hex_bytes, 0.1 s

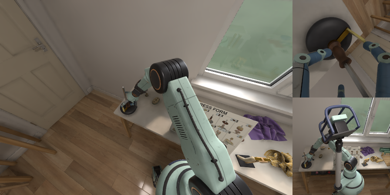R -156 701 493, -49 86 10, -84 -50 20, 112, tips 0 -33 146, 54 31 149, -83 48 140. Base. Camera 790, 0 79 61, 100 0 0

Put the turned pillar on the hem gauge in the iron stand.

7FA7EE75380080080048A800800800800800800800800800800800800
